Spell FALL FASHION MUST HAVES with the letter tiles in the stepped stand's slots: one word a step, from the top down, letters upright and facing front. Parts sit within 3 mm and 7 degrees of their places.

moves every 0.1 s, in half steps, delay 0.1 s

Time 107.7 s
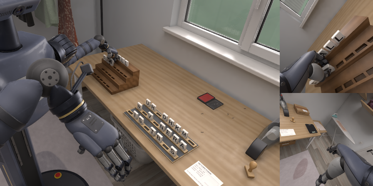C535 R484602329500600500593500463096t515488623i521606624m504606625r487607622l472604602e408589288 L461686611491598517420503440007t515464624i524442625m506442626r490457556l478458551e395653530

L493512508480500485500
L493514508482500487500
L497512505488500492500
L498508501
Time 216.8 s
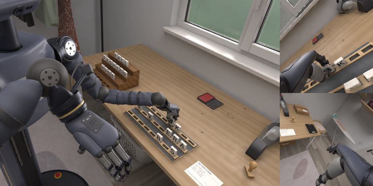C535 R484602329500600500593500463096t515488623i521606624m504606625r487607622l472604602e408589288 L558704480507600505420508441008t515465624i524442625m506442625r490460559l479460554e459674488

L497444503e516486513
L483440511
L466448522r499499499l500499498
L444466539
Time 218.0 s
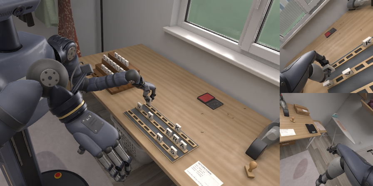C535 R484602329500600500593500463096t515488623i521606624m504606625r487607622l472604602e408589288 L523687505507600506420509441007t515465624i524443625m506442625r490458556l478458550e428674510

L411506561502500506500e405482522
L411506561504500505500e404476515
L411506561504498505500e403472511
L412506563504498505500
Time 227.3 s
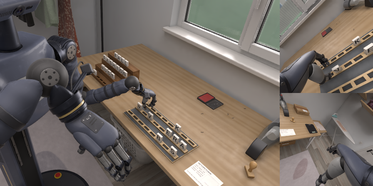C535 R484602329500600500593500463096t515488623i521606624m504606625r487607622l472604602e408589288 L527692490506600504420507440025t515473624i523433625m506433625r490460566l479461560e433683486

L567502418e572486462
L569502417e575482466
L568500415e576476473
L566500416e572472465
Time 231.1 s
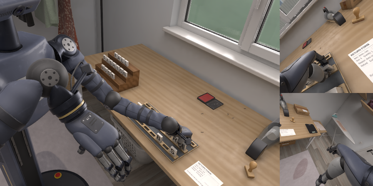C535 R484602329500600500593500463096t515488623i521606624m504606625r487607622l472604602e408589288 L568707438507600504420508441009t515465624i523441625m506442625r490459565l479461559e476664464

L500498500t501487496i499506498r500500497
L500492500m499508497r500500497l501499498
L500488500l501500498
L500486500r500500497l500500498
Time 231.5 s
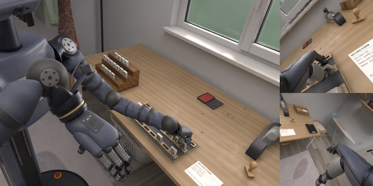C535 R484602329500600500593500463096t515488623i521606624m504606625r487607622l472604602e408589288 L568706438507600504420508441007t516464624i523441625m507442625r490460561l479460556e476664464

L500480500r500500497l500500498
L500472500
L501456502t500488496r499499497l500499498
L500444503
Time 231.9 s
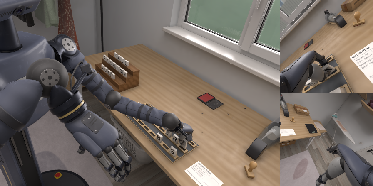C535 R484602329500600500593500463096t515488623i521606624m504606625r487607622l472604602e408589288 L568701438507600504420508441007t516464624i523441625m506442625r491460559l479460553e476664464

L487440513
L473446530r500499499l500499499
L452466552e478518556
L437484568e463526573
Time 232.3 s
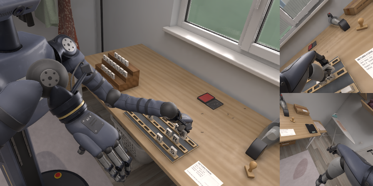C535 R484602329500600500593500463096t515488623i521606624m504606625r487607622l472604602e408589288 L564688442507600504420508441007t515464624i523441625m506442625r490458557l478459552e476664468

L429496580r500498499
L427504582
L426506580
L424506581
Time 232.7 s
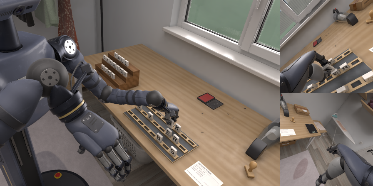C535 R484602329500600500593500463096t515488623i521606624m504606625r487607622l472604602e408589288 L549687459507600504420508441007t515464624i523441625m506442625r490457556l478459551e466670484

L424506581503500503500
L426506580e433500577
L426506580501500504500e432494575
L427506582501500504500e425490570
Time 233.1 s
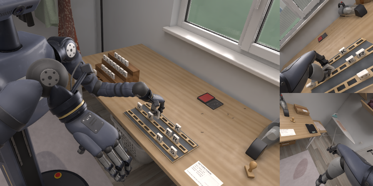C535 R484602329500600500593500463096t515488623i521606624m504606625r487607622l472604602e408589288 L533687477506600505420508441007t515464624i523441625m506442625r490457556l478459551e450673501

L426506580503500503500e422486565
L427504579504498505500
L427504579504498505500
L427506579504500505500
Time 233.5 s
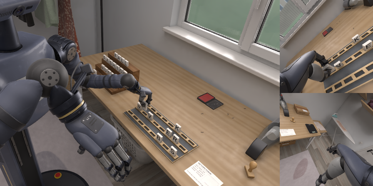C535 R484602329500600500593500463096t515488623i521606624m504606625r487607622l472604602e408589288 L517688494503600507420507441007t515464624i523441625m506442625r490457556l478459551e433670515

L426506580504500505500
L426504580504500505500
L426504580504500505500e403462523
L426506580504498505500t499488496i500505498e404458518
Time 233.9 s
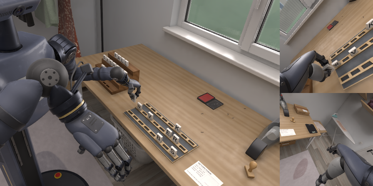C535 R484602329500600500593500463096t515488623i521606624m504606625r487607622l472604602e408589288 L501689512500600509419506441007t515464624i523441625m506442625r490457556l478459551e411665523

L427506579504498505500e407456508
L429506580505500506500
L430506582505500506500
L431506583504500505500e424484466
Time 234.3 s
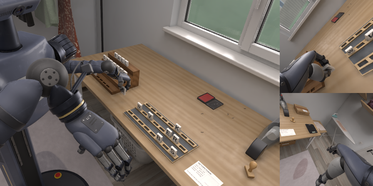C535 R484602329500600500593500463096t515488623i521606624m504606625r487607622l472604602e408589288 L485689530496599512419504441007t515464624i524441625m506442625r490457556l478459551e390655525

L431504583504498505500e435510442
L429506585e450518438
L432506585504500502500e462512449
L434508587505500503500e468500467
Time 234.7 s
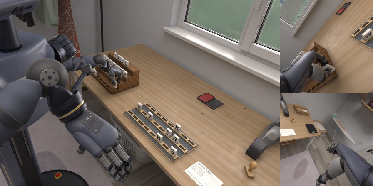C535 R484602329500600500593500463096t515488623i521606624m504606625r487607622l472604602e408589288 L470690548494599513420503441007t515464624i524441625m506442625r490457556l478459551e376655515

L434508587504500505500e468478489
L434508587503500503500
L435506588m499508496e478476502
L435506588501498502500e491494495
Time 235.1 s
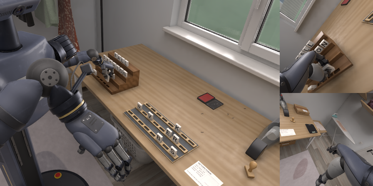C535 R484602329500600500593500463096t515488623i521606624m504606625r487607622l472604602e408589288 L456691567491598516419502441007t515464624i524441625m506442625r490457556l478459551e369652511

L435506585e502508493
L437506584503500500500e510514497
L445510572e514514502
L457516558e509502508
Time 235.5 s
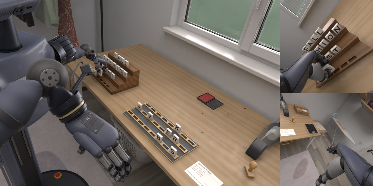C535 R484602329500600500593500463096t515488623i521606624m504606625r487607622l472604602e408589288 L442692586491598516420503440007t515464624i524441625m505442625r490457556l478459551e369653510

L472520538e505496509
L483522521
L493520508
L498516501
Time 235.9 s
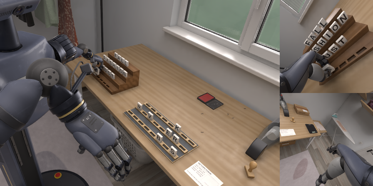C535 R484602329500600500593500463096t515488623i521606624m504606625r487607622l472604602e408589288 L437696593491598517420503441007t515464624i524441625m505442625r490457556l478459551e370654511

L500510500
hold
hold
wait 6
L503514503500508503500
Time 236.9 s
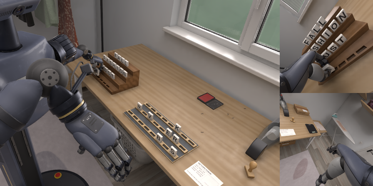C535 R484602329500600500593500463096t515488623i521606624m504606625r487607622l472604602e408589288 L437697593491598517420503441007t515464624i524441625m505442625r490457556l478459551e371654511

L505526503500514503500
L505526503
L505520503
L504514502
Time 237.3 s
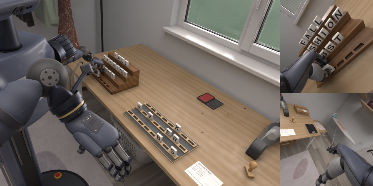C535 R484602329500600500593500463096t515488623i521606624m504606625r487607622l472604602e408589288 L437701594491598517416502446007t515464624i524441625m505442625r490457556l478459551e372654512

L503510500
L503508500
L503508500
L498510501496500498500
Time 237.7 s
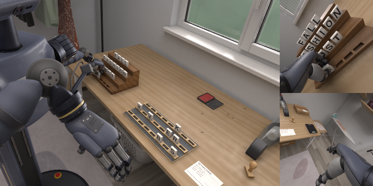C535 R484602329500600500593500463096t515488623i521606624m504606625r487607622l472604602e408589288 L438703594491598517416502446007t515464624i524441625m505442625r490457556l478459551e373655512

L497512503492500496500
L495512507487500490500
L493514508480500485500
L493514508482500487500
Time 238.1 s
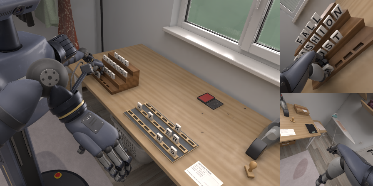C535 R484602329500600500593500463096t515488623i521606624m504606625r487607622l472604602e408589288 L438705594494599512416502446007t515464624i524441625m505443625r490457556l478459551e374655513

L497512505488500492500
Lm500509495
L498506501499500498500
hold
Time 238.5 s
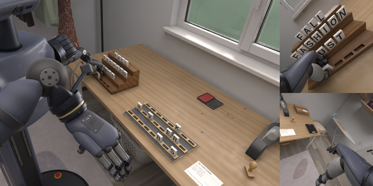C535 R484602329500600500593500463096t515488623i521606624m504606625r487607622l472604602e408589288 L437707595501600502416502445007t515464624i524441625m506443625r490457556l478459551e375654515

hold
L500506500t500491497i499503499m500506497
Lt500497499i500501500m500502499
Lt500501500i500499500m500499500
Lt500502500i500498500m500498500
Lt500503500i500496500m500497500
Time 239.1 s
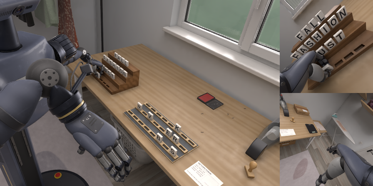C535 R484602329500600500593500463096t515488623i521606624m504606625r487607622l472604602e408589288 L437707595502600502416502445010t515466624i524440625m506442624r490457556l478459551e375654515

Li500497500m500497500
Li500499500
Li500501500m500497501
L501500502t500503500i500499500m500494501r500501501l500500501
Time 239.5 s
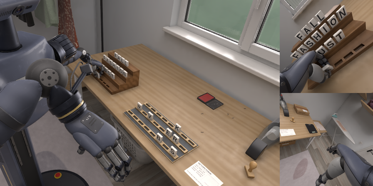C535 R484602329500600500593500463096t515488623i521606624m504606625r487607622l472604602e408589288 L437707595502600502416503445014t515468624i524438625m506441624r490457556l478459551e375655515

L501486502i500498500m500492501r500502504
L503468500i500497500m500491501r500501503l501502505
L505450496m500493501r500502506l500501503e490488503
L510440487r500501504l501503504e497500497
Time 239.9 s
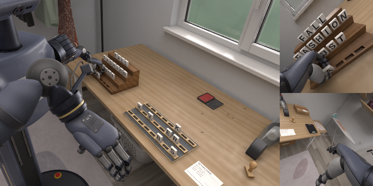C535 R484602329500600500593500463096t515488623i521606624m504606625r487607622l472604602e408589288 L437702595502600502416503445021t514471624i524436625m506434625r490458559l478460554e374653515

L525450464i500499501m500497501r500500504l501502503e496508485
L538470439t501502500i500498500m500501500r500500502l501501503e490512478
L550488422i500498500m500502500r500500502
L557498411499498498500i500499500r500500502
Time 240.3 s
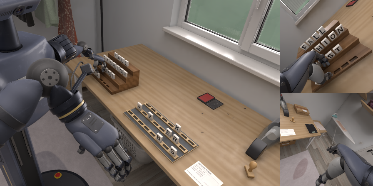C535 R484602329500600500593500463096t515488623i521606624m504606625r487607622l472604602e408589288 L444693585501600502416503445025t515472624i524434625m506431625r490459564l479462558e373655512

L560500408r500500502l500499501
L559502407m500501500
L559502407502500499500
L560502408500498497500
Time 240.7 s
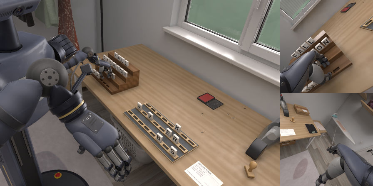C535 R484602329500600500593500463096t515488623i521606624m504606625r487607622l472604602e408589288 L456692565502600503417503445025t515473624i524433625m506433625r490459566l479461559e373661504

L560502408e528536468
L561502407
L564502410502498499500
L568502415
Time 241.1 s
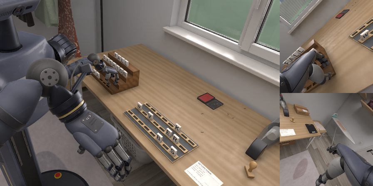C535 R484602329500600500593500463096t515488623i521606624m504606625r487607622l472604602e408589288 L469692545503600503418505444025t515473624i524433625m506433625r490459566l479461559e378668497

L572500417499498498500
L577500420499498498500e551520516
L581500425e546502551
L582502429502500499500e558504551
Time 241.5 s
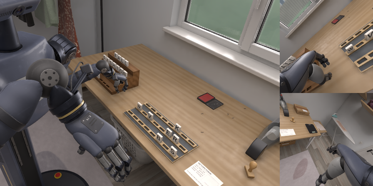C535 R484602329500600500593500463096t515488623i521606624m504606625r487607622l472604602e408589288 L485692527504600504419506442025t515473624i524433625m506433625r490459566l479461559e389675494

L583502431e580520520
L585502430500498497500e594528496
L587500430e600526484
L586500431e601520478
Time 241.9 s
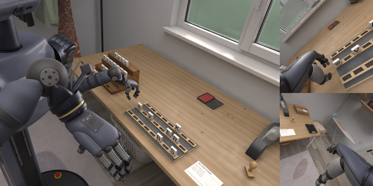C535 R484602329500600500593500463096t515488623i521606624m504606625r487607622l472604602e408589288 L503692512506600505420507441025t515473624i524433625m506433625r490459566l479461559e404679499

L587498433e600514474
L584500435e596508469
L573506441e579504470
L559514452e558502474
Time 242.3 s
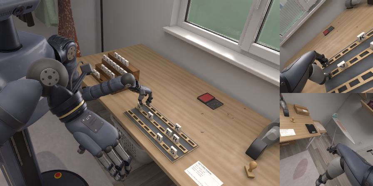C535 R484602329500600500593500463096t515488623i521606624m504606625r487607622l472604602e408589288 L522691497506600505420507441025t515473624i524433625m506433625r490459566l479461559e425682492

L537520470e533500481
L519522485e514500489
L508520494e501502494
L502516499e499502498
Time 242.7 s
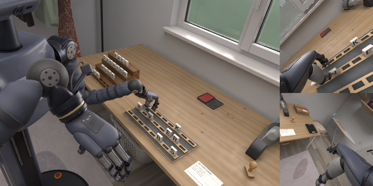C535 R484602329500600500593500463096t515488623i521606624m504606625r487607622l472604602e408589288 L529695491506600505419507441025t515473624i524433625m506433625r490459566l479461559e433682488

L499510498e497500500
hold
L500502500
hold
hold
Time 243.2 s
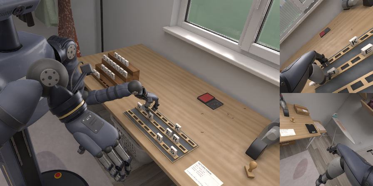C535 R484602329500600500593500463096t515488623i521606624m504606625r487607622l472604602e408589288 L529697491506600504419507441025t515473624i524433625m506433625r490459566l479461559e432682488

hold
L498518501502498499500
L498534501
L498544501
L501544502t500497500i500503500m500503500
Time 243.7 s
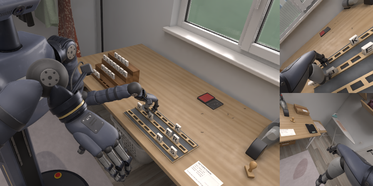C535 R484602329500600500593500463096t515488623i521606624m504606625r487607622l472604602e408589288 L529700491506600505420508441025t515473624i524433625m506433625r490459566l479461559e431683487

L500536500i500501500m500502500
L500524500t500498500i500502500m500502500
Lt500497499i500502499m500502499
L500504500t500492498i499505499m500505498r500500498l500500498
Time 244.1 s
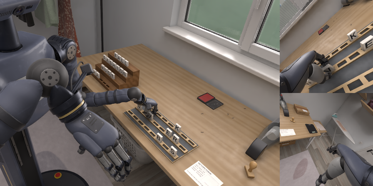C535 R484602329500600500593500463096t515488623i521606624m504606625r487607622l472604602e408589288 L529707492506600505420508441020t516470624i524435625m506435625r490459566l479461559e428683486

Lt500499500i500501500m500501500r500501500l500500501
Lt500497500i500501500m500502500r500500499l500500499
Lt499501502i500502501m500503501r500500501l500500501
Lt500499501
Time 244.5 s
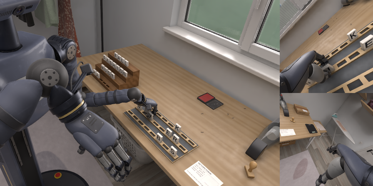C535 R484602329500600500593500463096t515488623i521606624m504606625r487607622l472604602e408589288 L529707492506600505420508441014t515467623i523438625m506438625r490460565l479461559e428683486

Lt500498501i500504501m500504501
Lt500495500i500505500m500505500
Lt500499500i500506500m501500500
Lt500496499i500503499m500502499
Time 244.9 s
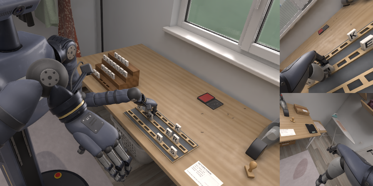C535 R484602329500600500593500463096t515488623i521606624m504606625r487607622l472604602e408589288 L529707491507600505420508441010t515466625i524441626m506442626r490460566l478461559e428683486

Lt501490497i499504498m500504498r500500498l501500499
Lt501484495i499506497m499507497r500500497l501500497
Lt502484494i499507497m499508496
L500500500i499508497r500500497l501500497
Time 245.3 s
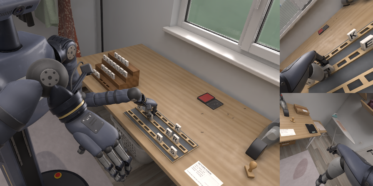C535 R484602329500600500593500463096t515488623i521606624m504606625r487607622l472604602e408589288 L529707492506600505420508440008t515465625i524442626m506442626r490460564l479461558e428683486

L500496500r500500497
L500490500l500500498
L500488500r500500497l500500498
L500484500
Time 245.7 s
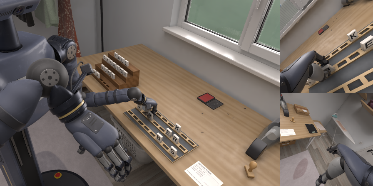C535 R484602329500600500593500463096t515488623i521606624m504606625r487607622l472604602e408589288 L529706491506600505420508441007t515465624i524443625m506443625r491460561l479461555e429683487

L500478500m500507497r499499497l500499498
L500466500
L500450500
L492442506r500499498l500499499e522494515
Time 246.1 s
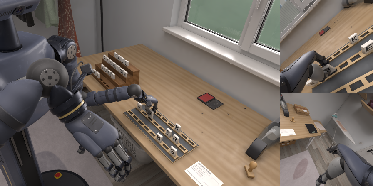C535 R484602329500600500593500463096t515488623i521606624m504606625r487607622l472604602e408589288 L529701491507600505420508441007t515465624i524443625m506443625r490459558l479460553e430683487

L483444517
L463456534
L442474552r500498499l500499499
L428490563
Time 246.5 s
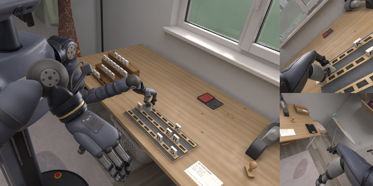C535 R484602329500600500593500463096t515488623i521606624m504606625r487607622l472604602e408589288 L525689495507600505420508441007t515465624i524443625m506443625r490458556l478459551e431682490

L421502568
L420506569501500502500
L423508570503500503500
L423508570502500506500e420478528
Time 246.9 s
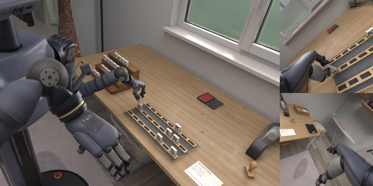C535 R484602329500600500593500463096t515488623i521606624m504606625r487607622l472604602e408589288 L508688510506600505420508441007t515465624i524443625m506443625r490457556l478458551e414681497

L421508568502500506500e420474525
L423506570504498505500e423470518
L424506571505498506500e424466520
L425508573505500506500e419448539
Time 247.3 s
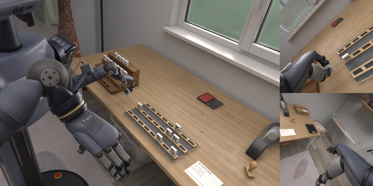C535 R484602329500600500593500463096t515488623i521606624m504606625r487607622l472604602e408589288 L492689525503600507420507441007t515465624i524443625m506443625r490457556l478458551e397675501

L428508576505500506500e422442540
L430508579505500506500
L433508579505500506500
L434506581505498506500
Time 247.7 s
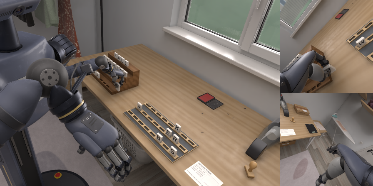C535 R484602329500600500593500463096t515488623i521606624m504606625r487607622l472604602e408589288 L476690542498599511420505441007t515465624i524443625m506442625r490457556l478458551e380664507

L435506582505498506500e464468503
L437508584505500506500e470472504
L437508584505500506500
L437506584
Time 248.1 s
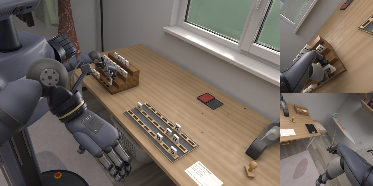C535 R484602329500600500593500463096t515488623i521606624m504606625r487607622l472604602e408589288 L462691560494599514420503441007t515465624i524443625m506442625r490457556l478458551e372657508

L438506583504500502500
L443510573504500502500e488482507
L453514560e498498501
L467518545e507510497
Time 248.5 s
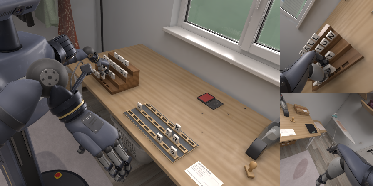C535 R484602329500600500593500463096t515488623i521606624m504606625r487607622l472604602e408589288 L448692577491598516420503441007t515465624i524443625m506442625r490457556l478458551e368651510

L480520526e512518493
L490522510e511516491
L497518503
L500512500
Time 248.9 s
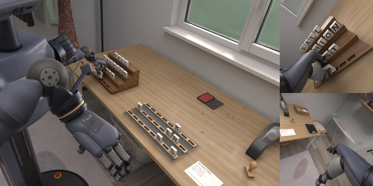C535 R484602329500600500593500463096t515488623i521606624m504606625r487607622l472604602e408589288 L443696584491598517420503441007t515465624i524443625m506442625r490457556l478458551e370655509

hold
hold
hold
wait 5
L503512503500500497500
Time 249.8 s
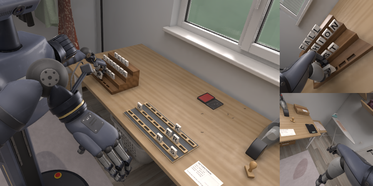C535 R484602329500600500593500463096t515488623i521606624m504606625r487607622l472604602e408589288 L443697584491598517420503441007t515465624i524443625m506442625r490457556l478458551e370655508

L505520506501500494500
L504520505t503485495i498509497
L504516502
L504512502
